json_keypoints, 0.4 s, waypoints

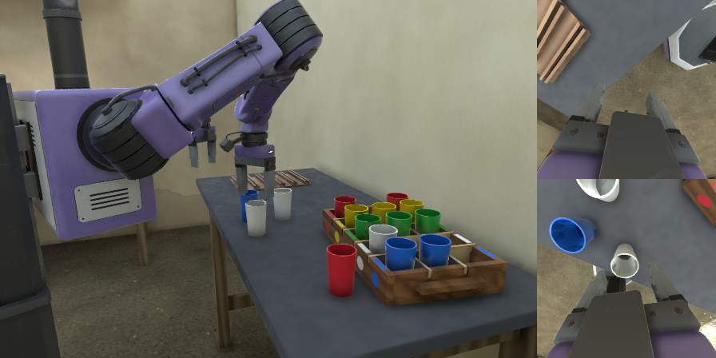R 431 -73 117, -1 -1 -100, 26 -96 0, 75. L 512 334 128, 0 0 -100, -96 -26 0, 74. Base. Camera -138 -830 384, 61 75 -24, 77 -63 -3
{"right": {"points": [431.7, -72.1, 237.1, 418.1, -26.9, 117.0, 443.2, -118.7, 117.2]}, "left": {"points": [512.0, 334.1, 248.1, 466.8, 321.4, 128.0, 557.7, 346.4, 128.2]}, "base": [0.0, 0.0, 0.000]}

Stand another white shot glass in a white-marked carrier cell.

{"right": {"points": [430.8, -69.0, 189.8, 418.4, -22.7, 69.9, 443.5, -114.5, 69.7]}, "left": {"points": [511.7, 333.5, 248.7, 466.5, 320.8, 128.7, 557.4, 345.8, 128.8]}}
